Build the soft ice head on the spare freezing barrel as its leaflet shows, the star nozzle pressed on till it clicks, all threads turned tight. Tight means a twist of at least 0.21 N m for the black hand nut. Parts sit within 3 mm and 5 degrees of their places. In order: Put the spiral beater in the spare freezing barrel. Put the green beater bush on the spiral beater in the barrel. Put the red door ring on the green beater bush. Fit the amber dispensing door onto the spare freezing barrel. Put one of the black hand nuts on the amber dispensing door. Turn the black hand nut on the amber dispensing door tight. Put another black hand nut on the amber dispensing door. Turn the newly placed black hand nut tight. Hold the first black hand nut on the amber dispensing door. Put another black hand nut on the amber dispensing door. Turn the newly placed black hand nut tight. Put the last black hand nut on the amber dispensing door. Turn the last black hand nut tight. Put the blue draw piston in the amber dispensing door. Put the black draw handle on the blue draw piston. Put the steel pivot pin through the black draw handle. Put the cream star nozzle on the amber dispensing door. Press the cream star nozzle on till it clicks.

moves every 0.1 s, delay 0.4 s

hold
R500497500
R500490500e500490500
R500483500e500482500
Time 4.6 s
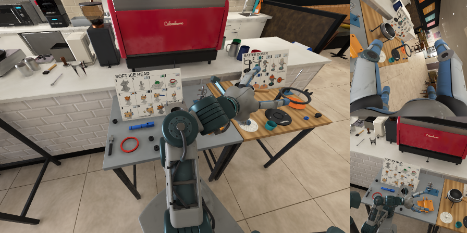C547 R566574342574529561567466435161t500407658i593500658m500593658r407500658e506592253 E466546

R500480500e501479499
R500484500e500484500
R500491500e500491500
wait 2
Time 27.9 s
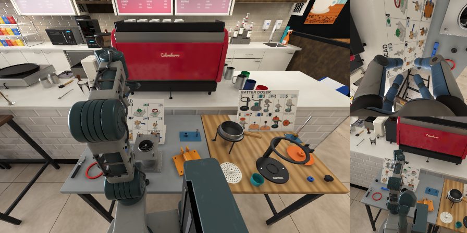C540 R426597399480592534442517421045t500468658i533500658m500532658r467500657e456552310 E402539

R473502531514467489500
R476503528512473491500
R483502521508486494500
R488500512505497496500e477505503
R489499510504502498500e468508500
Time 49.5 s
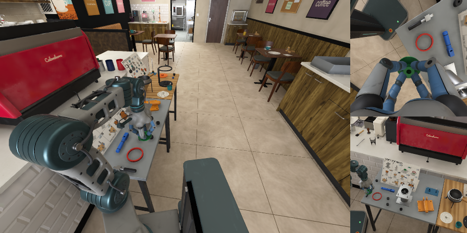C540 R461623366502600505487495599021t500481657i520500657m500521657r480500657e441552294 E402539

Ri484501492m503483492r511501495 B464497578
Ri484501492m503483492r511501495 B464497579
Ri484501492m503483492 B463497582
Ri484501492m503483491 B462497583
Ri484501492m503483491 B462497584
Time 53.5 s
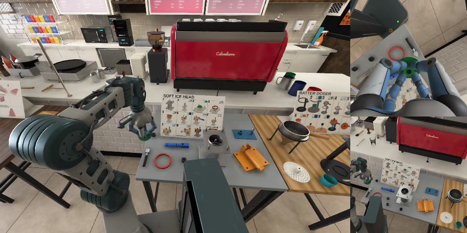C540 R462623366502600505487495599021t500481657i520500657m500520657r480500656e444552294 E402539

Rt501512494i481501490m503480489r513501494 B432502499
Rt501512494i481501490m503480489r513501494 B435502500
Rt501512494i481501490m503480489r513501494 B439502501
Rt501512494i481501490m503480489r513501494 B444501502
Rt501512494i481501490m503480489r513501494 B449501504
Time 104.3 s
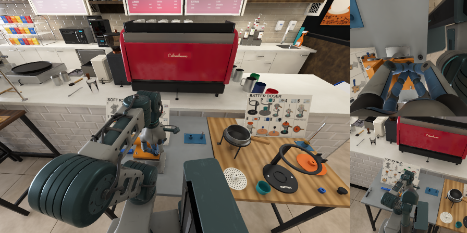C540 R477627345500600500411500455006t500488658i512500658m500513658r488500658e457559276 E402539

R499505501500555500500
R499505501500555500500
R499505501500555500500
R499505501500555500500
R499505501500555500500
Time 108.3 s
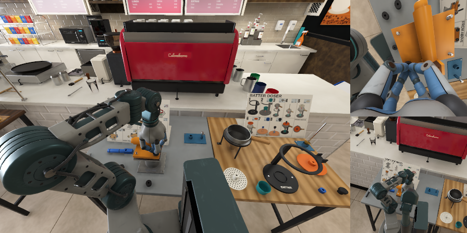C540 R477625345500600500586500551006t500487658i513500658m500513658r488500658e436554286 E402539

R500500500500446500500
R499500500500446500500
R500500500500446500500e514504492
R500500500500446500500
R501500500500446500500
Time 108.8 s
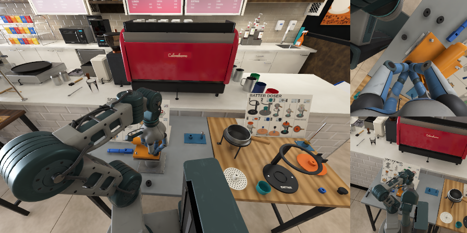C540 R477625345500600500503500600006t500487658i513500658m500513658r488500658e439556284 E402539

R500500500500446500500
R500500500500446500500
R500500500500446500500
R500500500500446500500
R500500500500446500500
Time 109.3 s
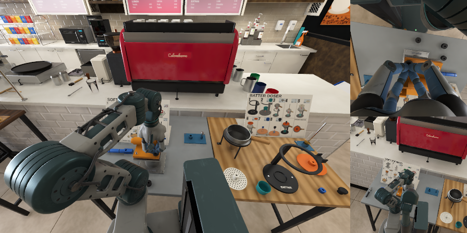C540 R477626345500600500418500557006t500487658i513500658m500513658r488500658e446558280 E402539

R500500499500446500500
R500500500500450500500
R500500500500468500500
hold
hold
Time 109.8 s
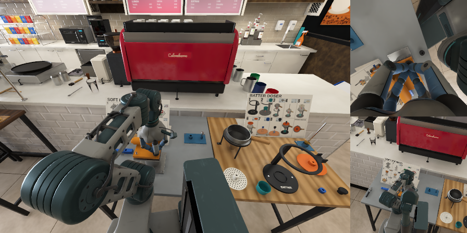C540 R477626345500600500412500453006t500487658i513500658m500513658r488500658e458559275 E402539

R500500500501500500500
R500500500
hold
R499501500
R500505500
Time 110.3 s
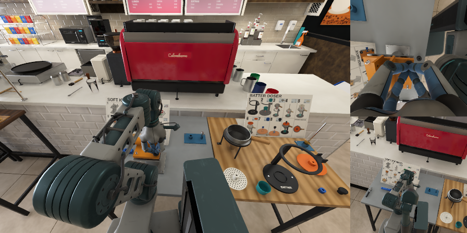C540 R477626345500600500429500430006t500487658i513500658m500513658r488500658e461560274 E402539

R500509500500504500500
R500508500500522500500
R500506500499542500500
R500506500499553500500
R500506500500555500500
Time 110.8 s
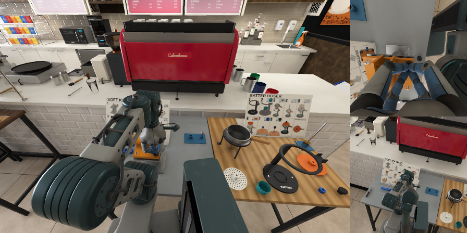C540 R477627345500600501427501431006t500487658i513500658m500512658r488500658e461560274 E402539

R499506500500555500500r500500499
R499506500499555500500
R499506500499555500500
R499505500500555500500
R499505501500555500500r501500500
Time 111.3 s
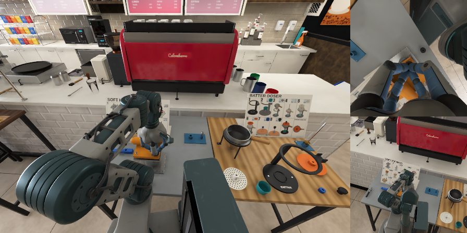C540 R477627345500600501400500503006t500488658i512500658m500512658r488500658e453559277 E402539

R499505501500555500500
R499505501500555500500i499500500
R499505501500554500500
R499505501500554501500
R499505501500555501500m500501500
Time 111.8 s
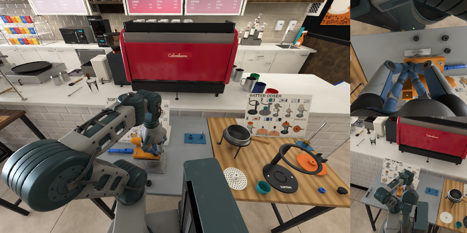C540 R477627345501600500448500586005t500488658i512500657m500512657r487500657e445557281 E402539

R499505501500555500500t500501500
R499505502500555500500
R499505502500555500500r502500500
R499505502500554500500
R500505501501554500500
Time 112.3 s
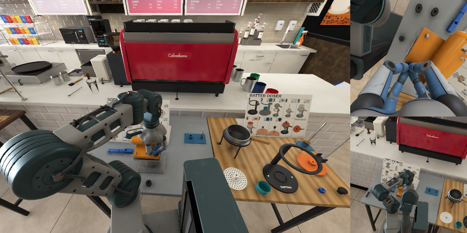C540 R477627345500600499544501590005t500488658i512500657m500512657r487500658e439555285 E402539

R500505501501555500500
R500506501500555500500
R500506502500555500500m500499500r502500499
R500505502500555500500i501500500
R500505501500555499500t500501499i501500500r503500499
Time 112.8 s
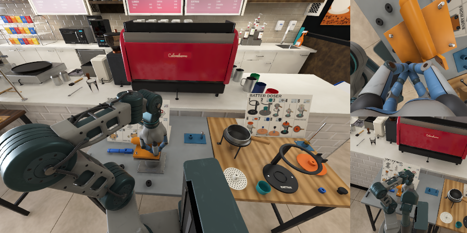C540 R477627345499600500599501512006t500488658i512500658m500513657r487500658e435554287 E402539

R500505501500555499500
R500505501501555500500i500500501r502500499
R500505501501555500500i499500500
R500504501500551500500t500501500i499500500
R499500501500532500500t500500501i501500500m500499500
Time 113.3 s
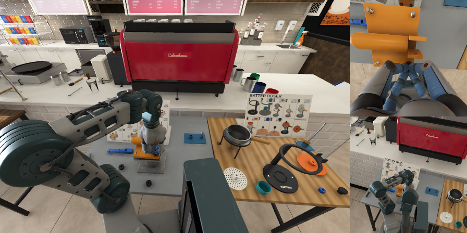C540 R477627345500600500564500423006t500488657i512500657m500513657r488500658e434553289 E402539

R499495501500509500500t500501500r501500500
R499495500500481500500t500501500r501500500
R500497500500458500500t500500499i499500500r501500500
R501500500500447500500m500499500r501500500
R500500500500446500500
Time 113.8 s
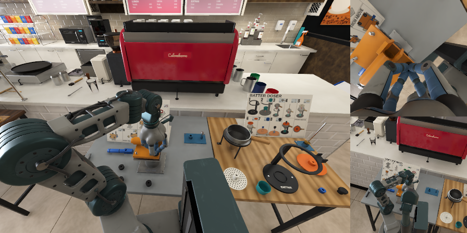C540 R477627345500600500492500400006t500488658i513500658m500513658r488500657e432552289 E402539

R500500500500446500500e504503497
R500500500500446500500t500501500
R501500500500446500500
R500500499500446500500
R500500500500446500500
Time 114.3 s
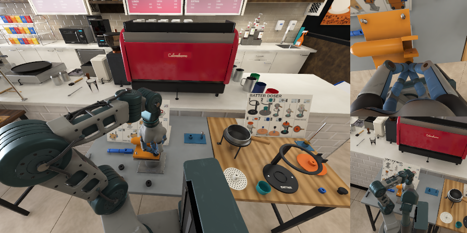C540 R477626345500600500565500424007t500487657i513500658m500513658r488500658e433553289 E402539

R500500500500446500500
R500500500499446500500
R500500500499446500500e508502496
R500501500500446500500
R500500500500446501500
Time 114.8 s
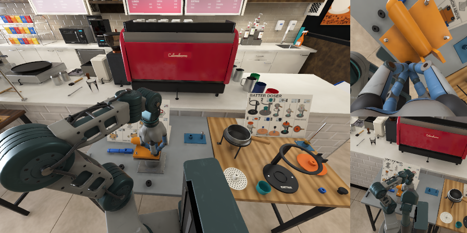C540 R477626345500600500599500514007t500487658i513500658m500513658r487500658e434554287 E402539

R499500500500446500500
R500500500500446500500
R501500500500446500500
R500500500499446500500e513503493
R500500500500446500500
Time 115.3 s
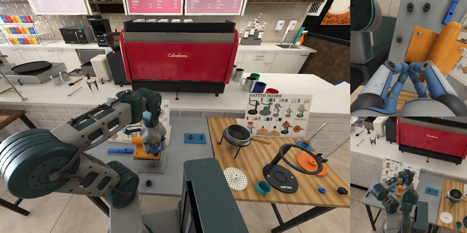C540 R477626345500600500533500594007t500487658i513500658m500513658r487500658e438555284 E402539

R500500500500446500500
R500500500500446500500
R500500500500446500500
R500500500500446500500
R500500499500446500500
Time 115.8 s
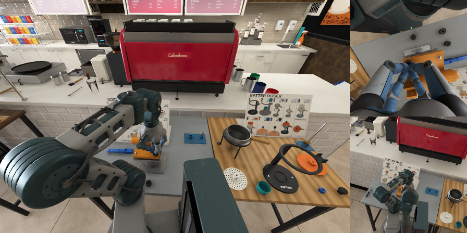C540 R477626345500600500446500584007t500487658i513500658m500513658r487500658e443557282 E402539

R500500500500446500500
R500500500500446500500
R500500500500446500500
R500500500500450500500
R500500500500468500500
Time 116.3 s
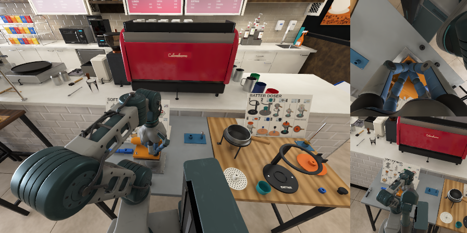C540 R477626345500600500400500501007t500487658i513500658m500513658r487500658e450559278 E402539

hold
R500500500
hold
R500501500
R500506500
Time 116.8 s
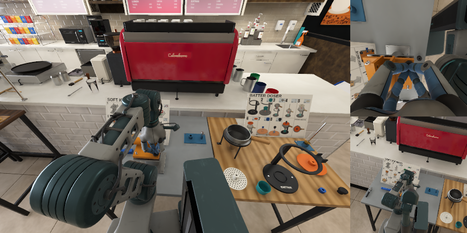C540 R477626345500600500429500430007t500487658i513500658m500513658r487500658e460560275 E402539

R500511500500504500500
R500509500500522500500
R500508500500542500500
R500508500500552500500
R500508500500555500500
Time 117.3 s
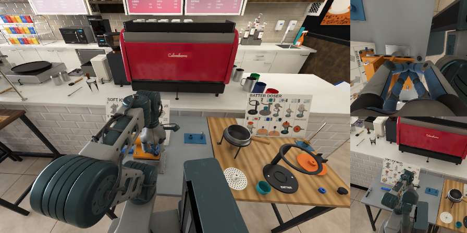C540 R477627345500600500428500430006t500487658i513500658m500512658r488500658e460560275 E402539

R499508500499555500500r501500499
R499508500499555500500
R499508500499555500500
R499508500500555500500i499500500m500500499
R499508500500555500500
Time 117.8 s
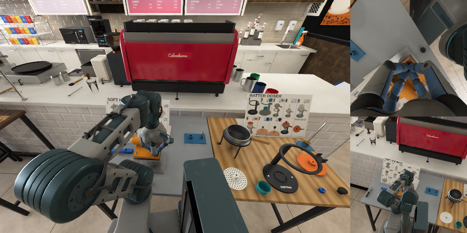C540 R477627345500600501400500503006t500487658i512500658m500512658r488500658e452559277 E402539

R499508501499555500500
R499508501499555500500t500501500i499500500m500499500
R499508501500555500500
R499508501500555500500r501500500
R499508501500555500500
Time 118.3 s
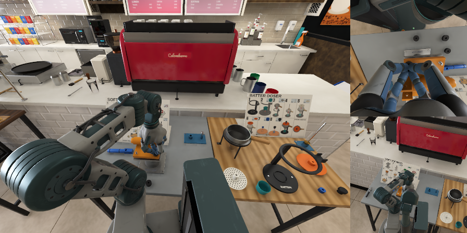C540 R477627345501600500448500586006t500488657i512500657m500513657r488500657e444557281 E402539

R499508501500555500500
R499508502500555500500
R499508502500555500500
R500508502500554500500
R500508502500554500500
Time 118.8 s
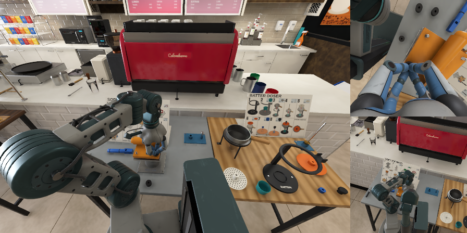C540 R477627345500600500553500585006t500488657i512500657m500512657r488500657e438555286 E402539

R500508502500555500500
R500508502500555500500
R500508502500555500500
R500508501500555500500
R500508501500555499500r502500500
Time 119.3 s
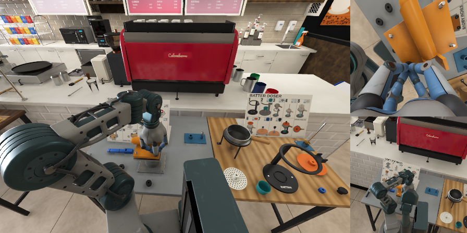C540 R477627345500600499599501512006t500488657i512500657m500512657r488500657e435554288 E402539

R500508501500555499500
R500508501500555500500m500499500
R501508501500555500500i500500501
R500507501500551500500
R500501501500533500500
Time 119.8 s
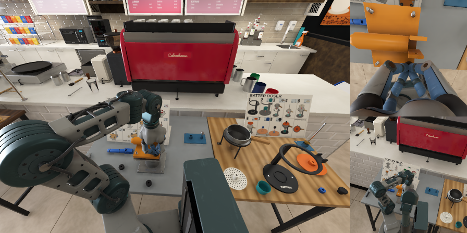C540 R477627345500600500564500423006t500488657i512500657m500512657r488500657e433553289 E402539

R500496501500513500500i501500500m500499500
R500495500m500499500r501500500
Ri500500499r500500499
hold
hold
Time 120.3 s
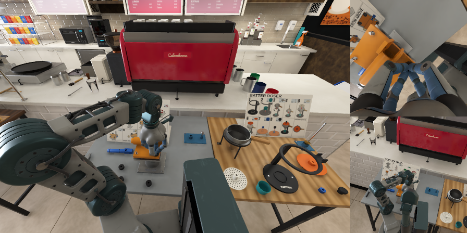C540 R477627345500600500491500400006t500488658i512500658m500513658r488500658e432552289 E402539

R499487497502498498500t500489500i511500500m500511500r489500500
R497475492504495496500t500483499i520500500m500520499r480500500
R493477481507484493500t500481500
R490487472509472491500
R489497472507465491500m500505500
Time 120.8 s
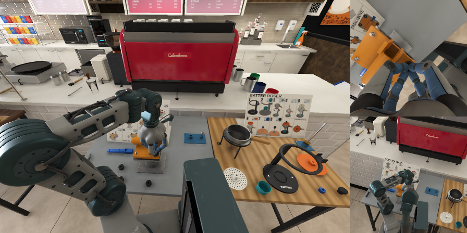C540 R477624344501600501492501400009t500486658i514500658m500514658r486500657e431553287 E402539

R491504479503464493500e456517512
R493510483500462494500e465510524
R493515482499459494500
R490523479498458494500e476504513
R489531479496460493500e479506492
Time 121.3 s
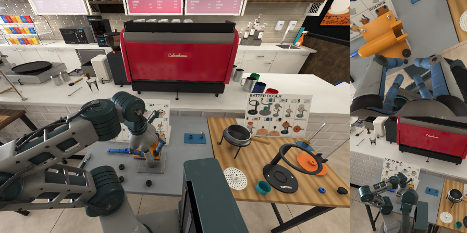C540 R473618335510598516534512407046t500468658i532500658m500532657r468500658e414560278 E402539

R489538482495460492500e489502469
R489542485494460492500e509487449
R492541489494460492500e527477451
R495537495495460492500e534477468
R497532503497462493500e536481484
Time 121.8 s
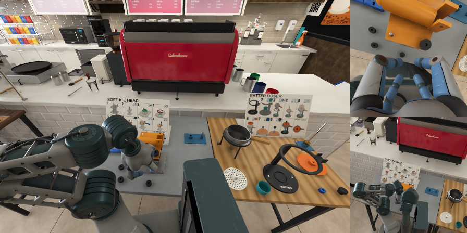C540 R468630325509598520589501454046t500467658i533500658m500532657r467500658e399564284 E402539

R498528508498466494500e537486493
R499525510499474495500e533491500
R499522510499483496500e527495505
R499515508500491498500e517498505
hold
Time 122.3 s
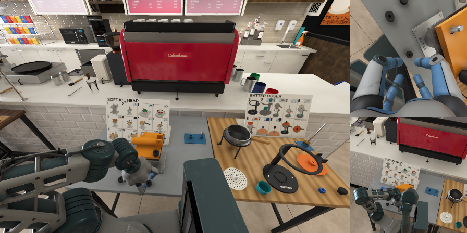C540 R465650322506598519596489525046t500467658i533500658m500532657r467500658e410554268 E402539

hold
hold
R503512505498500500500
R504525510496500501500
R504531510496500501500
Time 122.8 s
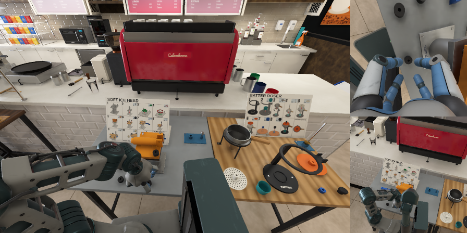C540 R464657326506598520588486546046t500467658i533500658m500532657r467500658e422551269 E402539

R502530505498500500500e523505524
R500526501e518506516
R500520500500500500500
R500511500
R500503500
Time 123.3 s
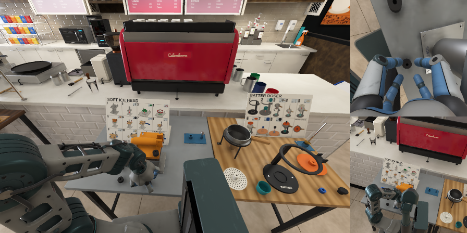C540 R466667328505599515588489546046t500467658i533500658m500532657r467500658e429552278 E402539

hold
hold
Rt500507500i493500500m500494500r506500500
Rt500513500i487500500m500488500r512500500
Rt500513500m500488500r512500500
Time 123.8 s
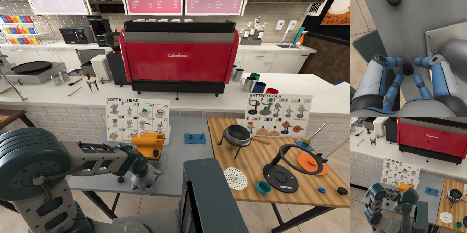C540 R466674329505599515588489546046t500467658i533500658m500532657r467500658e435554284 E402539

Rt500506500r509500500
Rt500508496i488500495m500489495r512500495
Rt500518490i474500484m500473484r525500485
Rt500527483i461500472m500461472r538500473
Rt500522487i468500478m500467478r532500479
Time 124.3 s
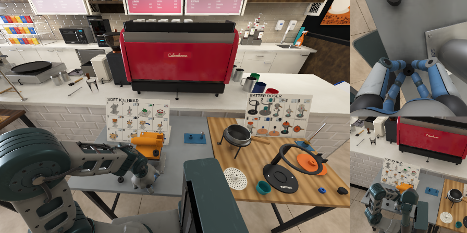C540 R466674329505599515588489546026t500478658i523500658m500523658r477500658e435554284 E402539

Rt500518490i472500483m500471483r528500483
Rm500471482
hold
hold
R500488495500496499500
